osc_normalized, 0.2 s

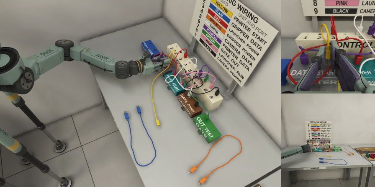R 899 30 89, 97 11 -20, 11 -99 0, 11. Base. Camera 523 -655 896, 19 54 -82, 94 -33 0

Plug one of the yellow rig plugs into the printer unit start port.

[-0.006, 0.011, -0.012, -0.027, 0.020, 0.000, 1.00, 0.000, 0.000, 0.000]
